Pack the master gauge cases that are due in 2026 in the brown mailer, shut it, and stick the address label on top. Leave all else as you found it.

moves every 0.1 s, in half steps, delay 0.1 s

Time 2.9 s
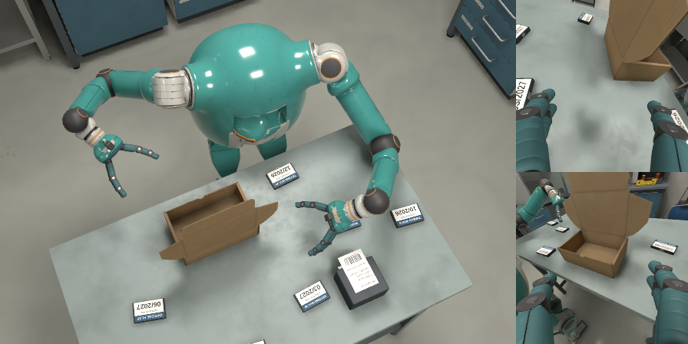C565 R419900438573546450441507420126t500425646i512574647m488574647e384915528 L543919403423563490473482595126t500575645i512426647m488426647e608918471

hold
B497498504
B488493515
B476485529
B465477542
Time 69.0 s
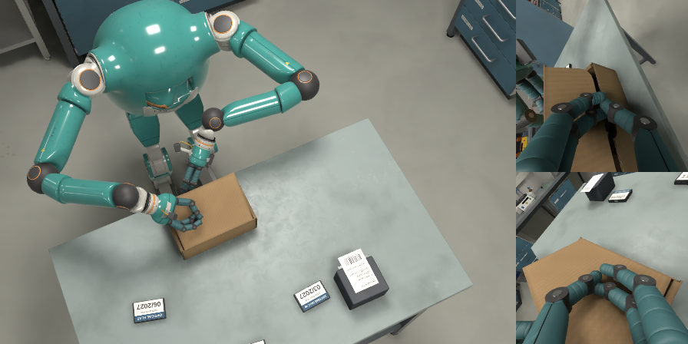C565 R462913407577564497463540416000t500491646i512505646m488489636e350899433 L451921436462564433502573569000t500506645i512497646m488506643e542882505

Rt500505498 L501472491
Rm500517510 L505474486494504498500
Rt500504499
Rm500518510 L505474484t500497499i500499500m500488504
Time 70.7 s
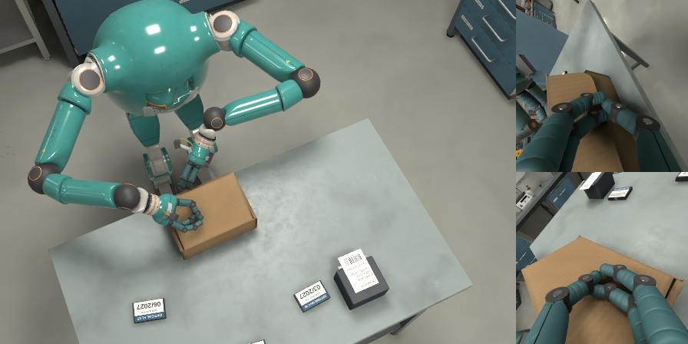C565 R462914408576564497463540416000t500492646i512505646m488489632e350900433 L450921438458565437506571570000t500508645i512498646m488509640e543881505

R500522507e501496498 L506480485t500499500
R500508507 L505484486m500484505
R498494506502498504500t500499501 L503486490494498498500
R499484504 L501490491494496498500t500501500
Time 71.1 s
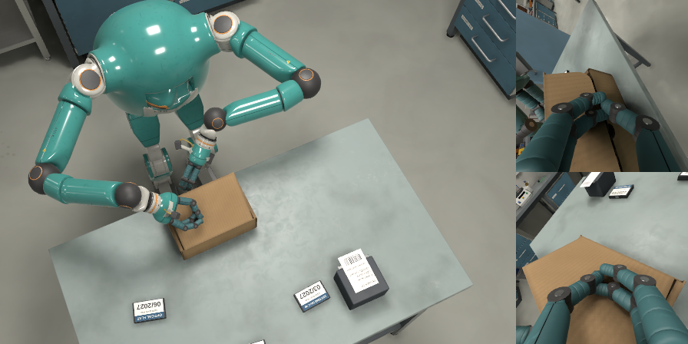C565 R462912408575567498463540416000t500495646i512505646m488494635e352897432 L451920437458564436505572569000t500507644i512497646m488505641e543881506

R502482504 L501496491494492501500
R502484501500498500500 L503502492493486502500
R500492500 L504502491493482502500m500492503
L505502489493480502500
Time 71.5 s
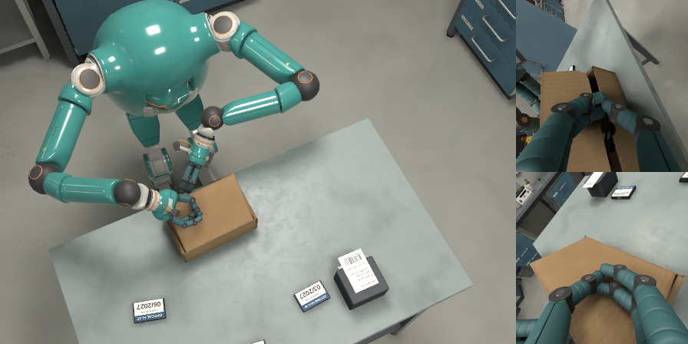C565 R462908409574567500463540416000t500495646i512506646m488495636e353895432 L451919435464561429499575566000t500508645i512497646m488497643e542883504

L505502489493480502500t500497499i500503499m500497501
L504502491493482502500t500494497i500505498m500499500
L504504495496486502500t500495498i500504499
L502508497497492500500t500500501i500500501m500495502
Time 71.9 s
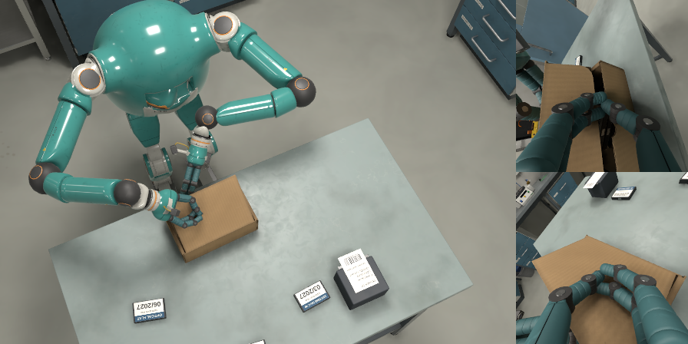C565 R462908409574567500464540416000t500495646i512506646m488495636e353895432 L452920433473557422488578561000t500507644i512499645m488498643e540887502

L501512498497496500500i500499500
R500502500 L501514498
L501514498i500501499m500498502
L500514500t500497498i500503499m500501501
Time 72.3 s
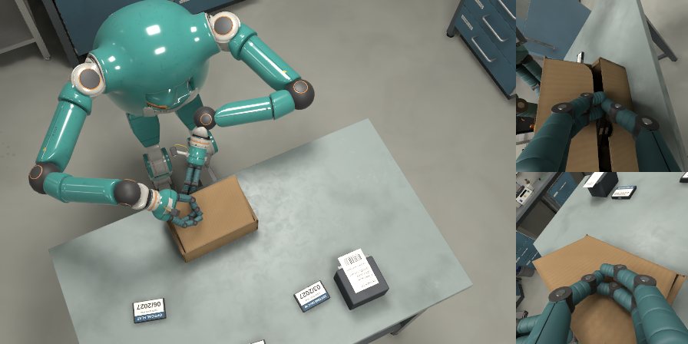C565 R462908409574567500464540416000t500495646i512506646m488495636e353895432 L453922433475555421486579560000t500508645i512498646m488495644e539889501

L500510500t500494497i500505498m500505500
Li500504499m500504500
Lt500499500i500501500m500500501
Lm500500501
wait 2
Rt500497500 Lm500501500
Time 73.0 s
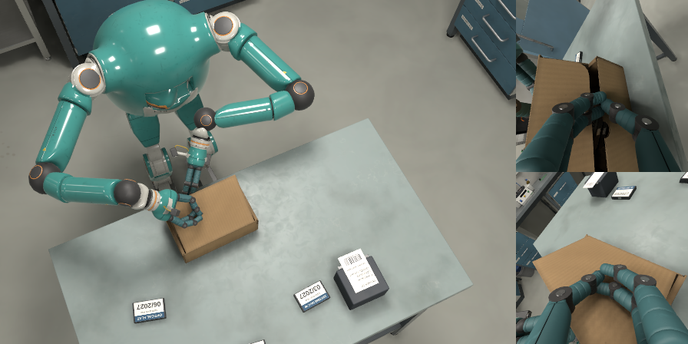C565 R462908409574567500464540416000t500495645i512506646m488495636e353895432 L453923433475556421486579560000t500507645i512498646m488497645e539890501

R501502498
hold
Lm500501500
Lm500502500
hold
R501502498 L500500497t500498500
R503502492498498499500 L500496497
R504500491498496499500 L501490498
R501500496 L502486497i500500499
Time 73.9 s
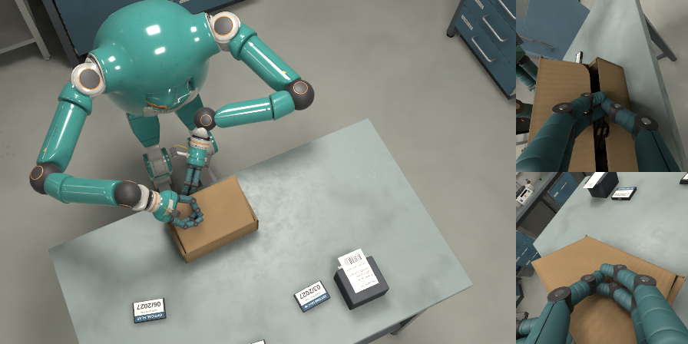C565 R463909408574567500465540415000t500495645i512506646m488495636e353896432 L453922433475556421486579560000t500507646i512498646m488498645e539890501

R500502500 L501488496
L501492491500498500500m500499500
L503496490i500501500m500499500
L503500490500498500500
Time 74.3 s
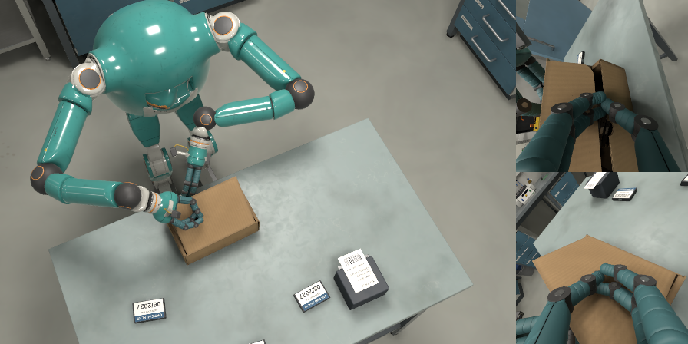C565 R463908407574567501465540415000t500495645i512506646m488495636e354896432 L453920432476556421486579560000t500508646i512497646m488499645e539888501

L504502491e498494499
L502506494
R499504502 L501510496
R498506503 L500514497
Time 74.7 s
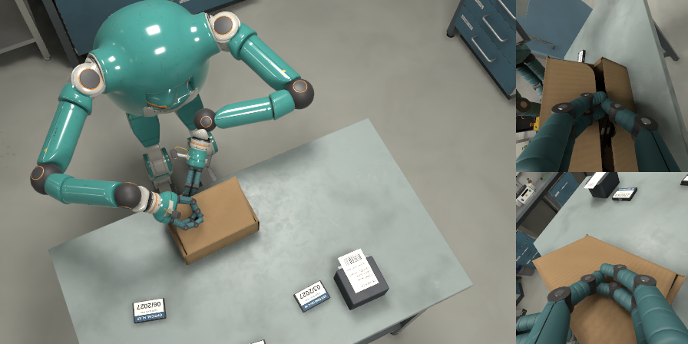C565 R463909408574567501465540415000t500495645i512506646m488495636e354896431 L453921431476556421485579560000t500508646i512498646m488499645e538888500

R498506503m500513508 L501514498t500497499
L501514498t500495498i500504498m500502500
R499504502 L501514498t500494497i500506497m500503499
hold
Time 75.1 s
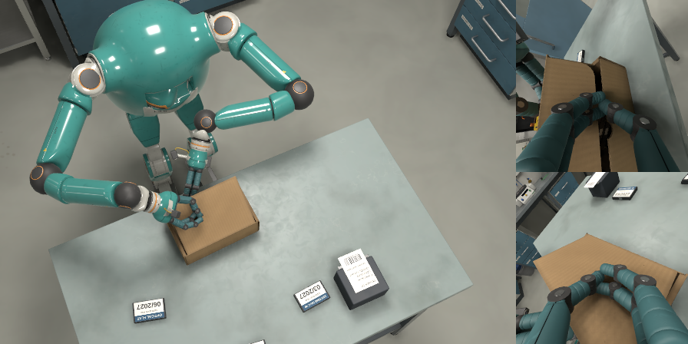C565 R463909408574567501465540415000t500495645i512506646m488495636e353896432 L453922431476555420485579559000t500504644i512497646m488499645e538889501

R500504500 Lt500495498
Lt500494498m500504499
hold
Lt500495498
R501504498500498500500 Lt500494497m500505498
R502508497
R501510498
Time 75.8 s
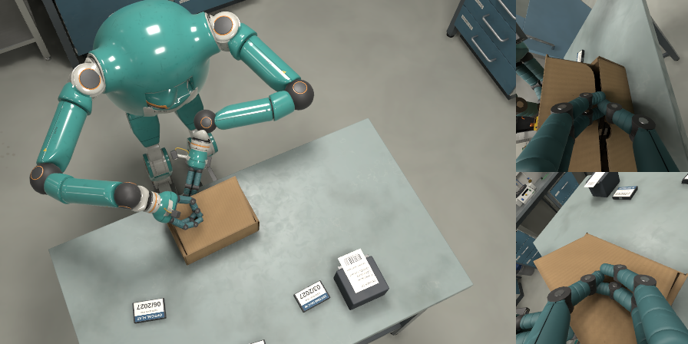C565 R463909408574567501466539415000t500495645i512506646m488495636e353896432 L453923431476555420486579559000t500502644i512497646m488498645e538890501

R500514503 Lt500495498i500505498m500504499
R499516504 Lt500497500i500504499m500502500
R498518506 Lm500502500
Lt500498499
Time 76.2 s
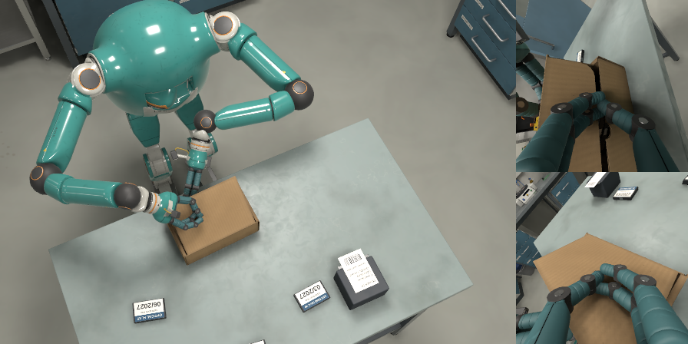C565 R463910408575566501466539415000t500494645i512505646m488495636e353897432 L453923431476555420486579559000t500502644i512496647m488499645e538890501

R499518504 Lt500498499i500505498
hold
hold
L502506494509498504500
L503504492519498509500
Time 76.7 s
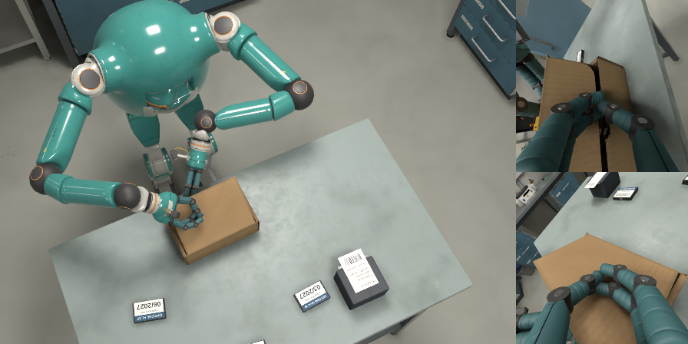C565 R463910408575566501466539415000t500494645i512505646m488494636e353897432 L453923431476556421485579560000t500501644i512496647m488499645e538890501

L503504492521500508500
R498518506 L503504492521500508500
R500512503 L503506492519500509500
L503506492514500508500
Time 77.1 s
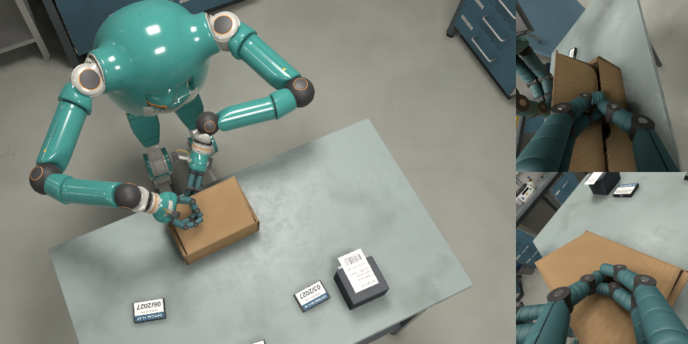C565 R462911409575567501466540415000t500494645i512505646m488495636e352897432 L454922430472565430480568571000t500502644i512496647m488498646e539886501

R500508500 L502506494509500504500
R500508500
hold
hold
R499512504 L501510498491500496500
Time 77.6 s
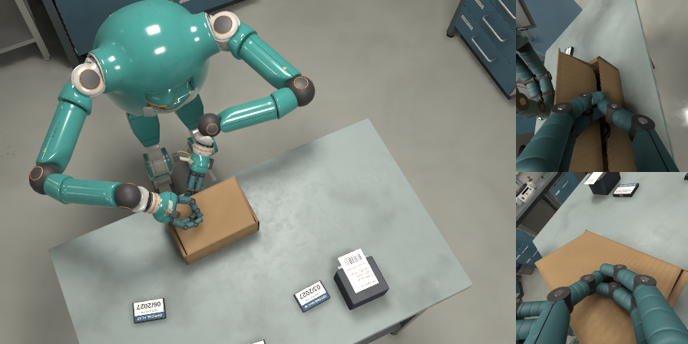C565 R462912409575567501466539415000t500494645i512505646m488495636e352898432 L454922430470568433478564574000t500502644i512496647m488499646e539885501

R498516506 L500510500481500489500
R498518506 L498508503476500485500
R496520505 L496502509475502487500
R496524505 L493494512486506492500
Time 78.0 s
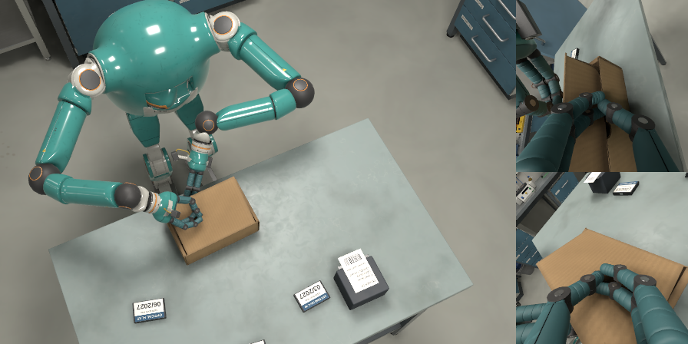C565 R462913410575567501466539415000t500494645i512505646m488495636e351898433 L453922431475561425483574565000t500503644i512496647m488499646e538887500

R496524505 L492484514498512496500t500499500i500500499m500498501
R498522503 L490484517505516496500m500499500
R499524502 L489488522507518498500i500501500
R500524500 L490490520507518498500t500498499i500502499
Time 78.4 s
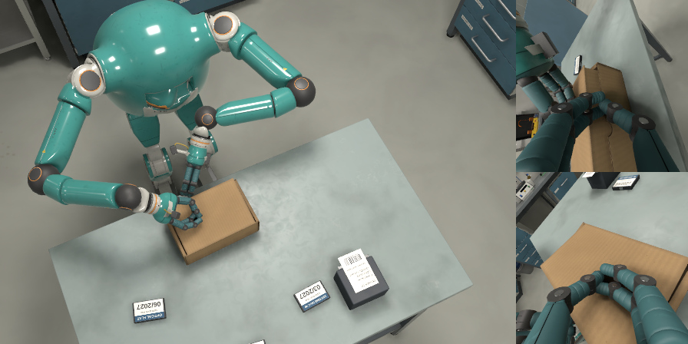C565 R461918411574567501466539415000t500494645i512505646m488495637e350900433 L452920434471558424491578563000t500504645i512496646m488497646e539886501

R500522500 L493492517507518498500m500501499
R500518500 L493496512507516498500t500499499i500501499m500501500
R501514498 L496498509507514498500m500500501
R501508498 L496500505m500501500e502484504
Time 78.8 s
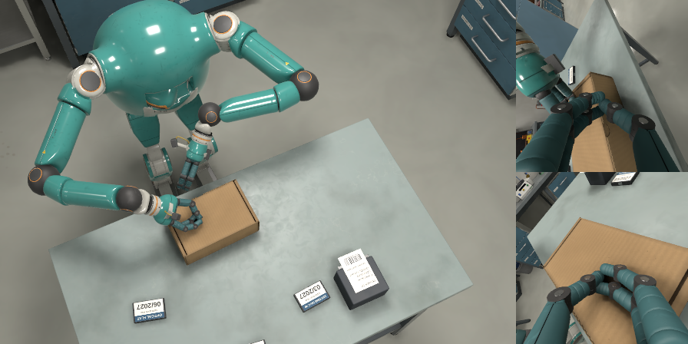C565 R461922411574567501466539415000t500494645i512505646m488495637e349902434 L450918438463562431501574567000t500504645i512496646m488497646e542881504

hold
Lm500500499
Li500502500
hold
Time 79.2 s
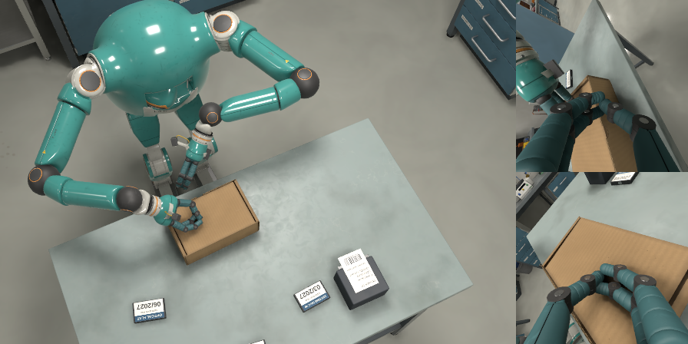C565 R461922411574567501466539414000t500494645i512505646m488495637e349902434 L449918439461564433504573568000t500504645i512496646m488497646e542879504

hold
Lt500499499
L501500498
hold
Li500502499
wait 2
R501484498 L495476511
R501464498 L495452521t500503500i500497500m500495501
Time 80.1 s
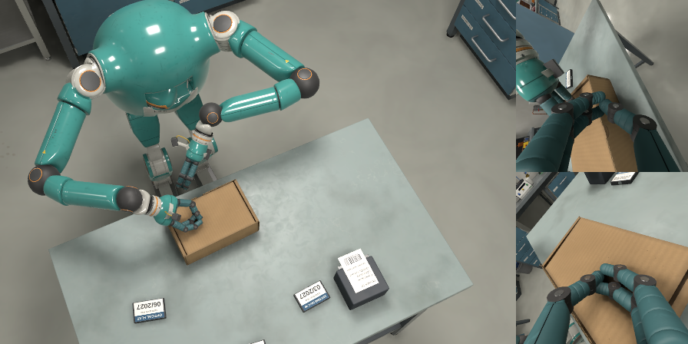C565 R461922411574567501466539415000t500494645i512505646m488495637e349902434 L449917439461564434504573568000t500505645i512497647m488497646e542879504

R500452500 L519444519496490499500t500513501i500488501m500486502
R500458500 L549452508490480497500t500519501i500483500m500484501
R500474500 L578472495490478497500t500518500i500482500m500482500
L596494481490480497500t500511500
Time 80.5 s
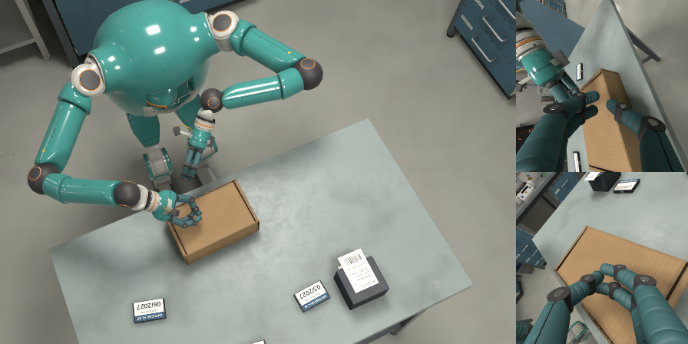C565 R461913411574567501466539415000t500494645i512505646m488495637e351899433 L456906442469561427498577564016t500518646i512485647m488485647e544873508

L604508472490480497500m500493500
L604512470492482497500t500501500e536508559
L604514470492484497500e529506556
L601518470492484497500e525512551
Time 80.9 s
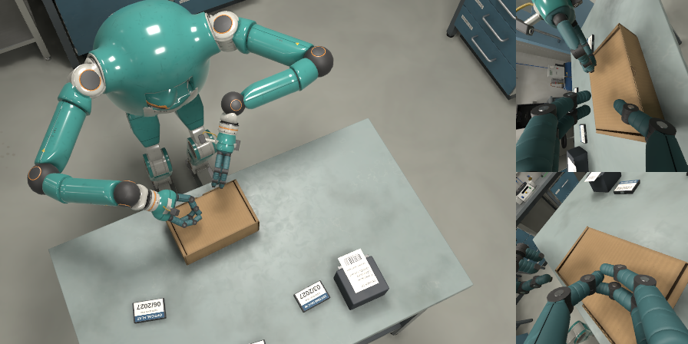C565 R461913411574567501466540415000t500494645i512505646m488495637e351898433 L479907435481556419491581558032t500525645i512476647m488476647e553874521

L602518468494484495500e521510545
L601520467494484495500
L601520467494484495500
L600522469494486495500
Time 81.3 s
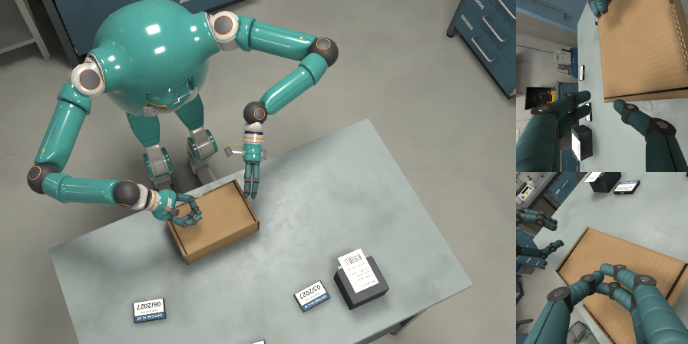C565 R461913411574567501466540415000t500494645i512505646m488495637e351898433 L502912428492552415487584553032t500525645i512476647m488476647e557877531

L600520469494486495500
L599520466494484495500
L599518463494484495500
L599520463494484495500
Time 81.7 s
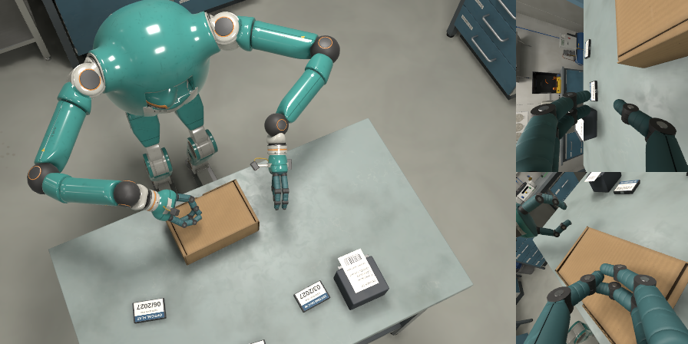C565 R461913411574567501466540415000t500494645i512505646m488495637e351898433 L524916420504548412484587547032t500525645i512476647m488476647e559880536

L599520463495484494500
L597520462495484494500
L596520461495482494500e494514478
L593520457495482494500
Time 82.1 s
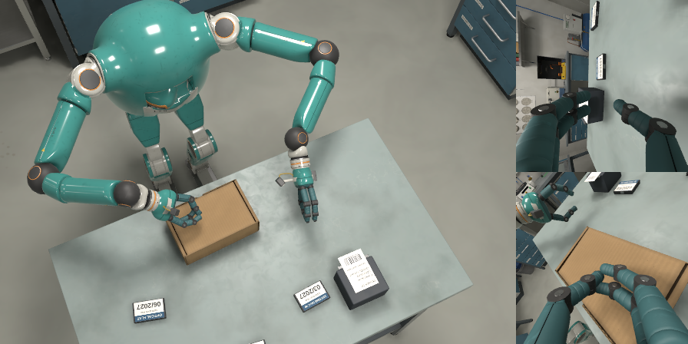C565 R461913411574567501466539415000t500494645i512505646m488495637e351898433 L547920411516544412482589541032t500525645i512476647m488476647e559884534

L591516450495482494500
L587518449496480492500
L568514451496482492500
L542508456496486495500
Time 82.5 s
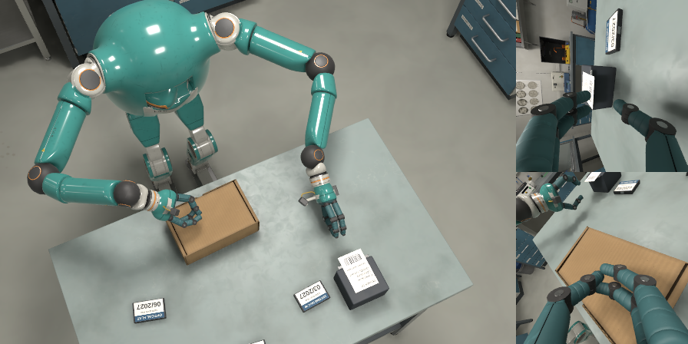C565 R461913411574567501466539415000t500494645i512505646m488495637e351898433 L567924400531540414482592536032t500525645i512476647m488476647e556889526

L519500474498492496500
hold
R500500500
hold
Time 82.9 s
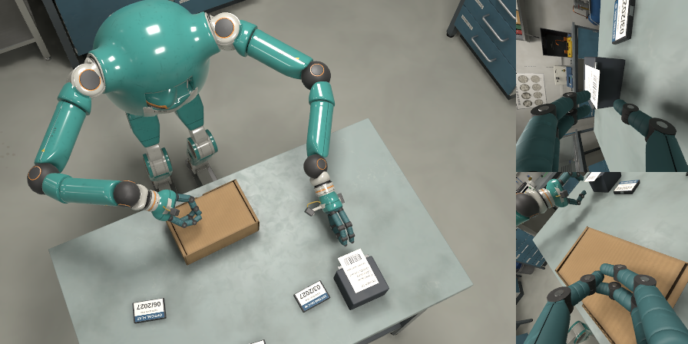C565 R461913411574567501466539415000t500494645i512505646m488495637e351898433 L571924396536538415482593533032t500525645i512476647m488476647e553891519

L500502497t500496500i500504500m500504500
L501504488t500495500i500505500m500505500
L504506478i500505500m500505500
L507506470t500495500i500505500m500505500
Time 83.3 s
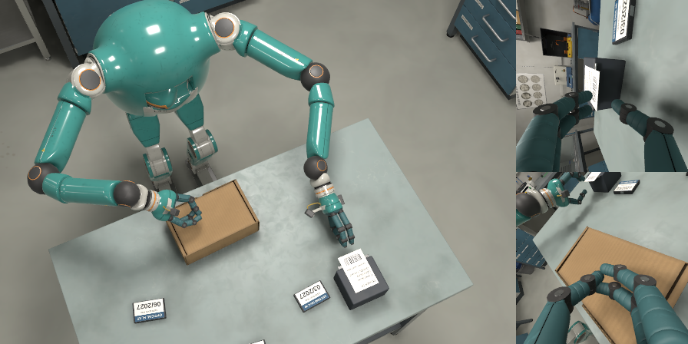C565 R461913411574567501466540415000t500494645i512505646m488495637e351898433 L571925394536538415482593533025t500522645i512479647m488479647e552892518

L506504468500498500500t500495500i500505500m500505500
L511504468i500505500m500505500
L512504469t500495500i500505500m500505500
L512504474t500495500i500505500m500505500
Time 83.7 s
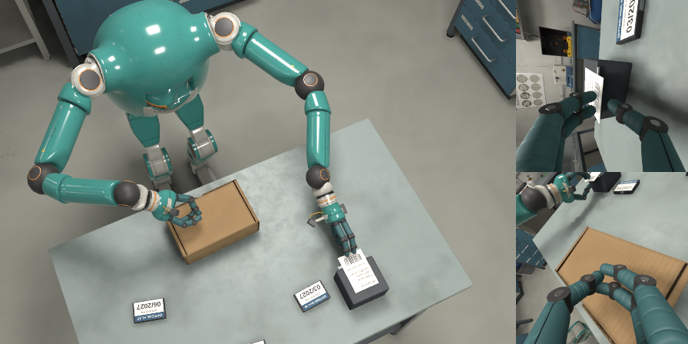C565 R461913411574567501466540415000t500494645i512505646m488495637e351898433 L573926387537538415482593533015t500516645i512485647m488485647e547893511

L508502479i500505500m500505500
L504500488t500495500i500505500m500505500
Lt500495500i500505500m500505500
Li500506500m500505500
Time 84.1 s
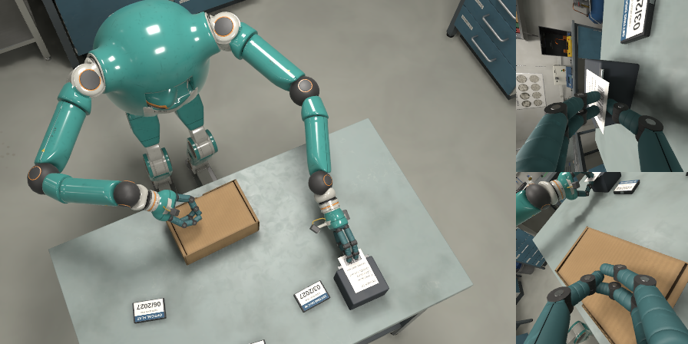C565 R461913411574567501466540415000t500494645i512505646m488495637e351898433 L574926383537538415482593533004t500511645i512490647m488490647e543893506

L502502501t500495500m500501500
Lt500498499i500502499m500503499
Lt500495497i500504497m500505497
Lt500493496i500507496m500508496
hold
Li500508497
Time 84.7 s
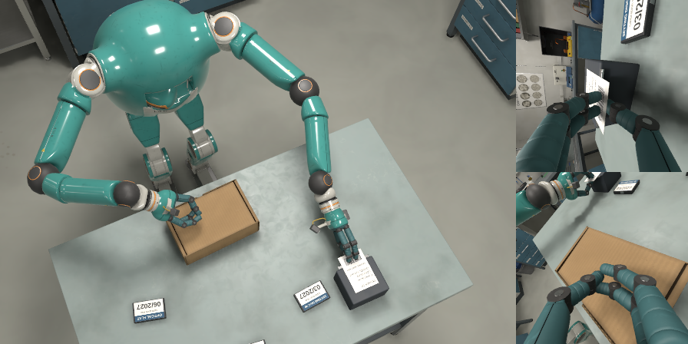C565 R461913411574567501466540415000t500494645i512505646m488495637e351898433 L575926383537537415482593533000t500507645i512492647m488492646e543893506

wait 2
R482482504494498498500 L498480506
R461462509485496497500 L496458512
R443444513476496495500e439464520 L491444519500500503500
R434434516475496494500e427456528 L489440522501500506500
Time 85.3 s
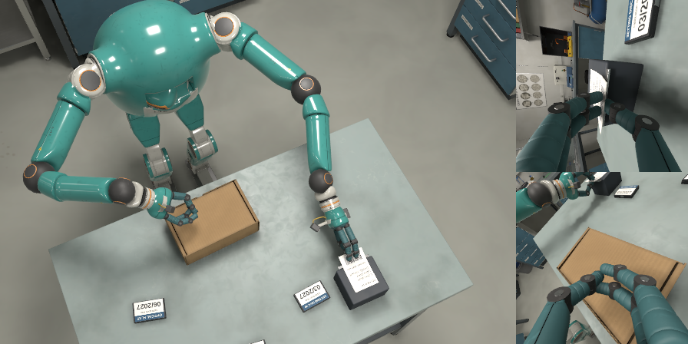C565 R457909411575566499468535412000t500494645i512505646m488495637e346896434 L574922384537538415482593533000t500507645i512494646m488493646e544890507

R429432515474494496500 L491442519501498508500
R429432515471494496500 L491444519503496510500
R431434516472496497500 L490448520505496511500
R434434516472496497500 L487444521503498510500
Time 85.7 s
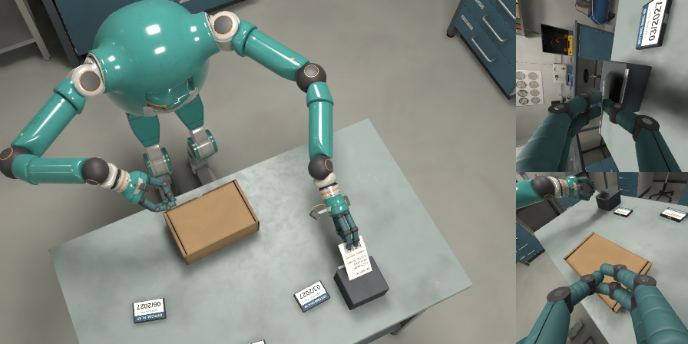C565 R442894415578561488472517406000t500494645i512505646m488495637e330886442 L572910388536541416476591534000t500507645i512494646m488493646e548882512

R446448513478498499500 L467454525502504507500
R462464507486498499500 L443466530502510504500
R482482504493498500500 L426488527502514504500
R494494501 L418510524502514504500
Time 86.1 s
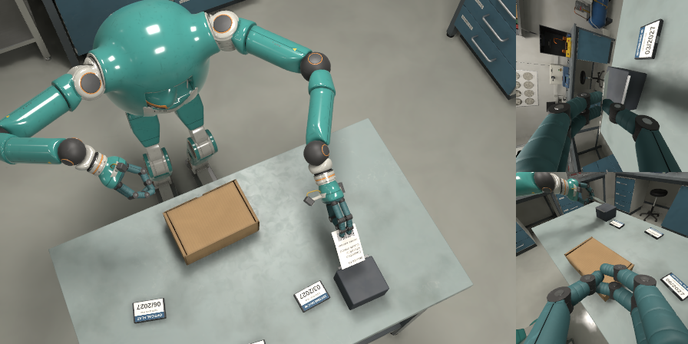C565 R430882417579558479474501404000t500494645i512505646m488495637e318877452 L565900394532544416473589537000t500507645i512494646m488493646e551876518

L429516520500512503500
L447508515500508503500
L471502509502504501500
hold
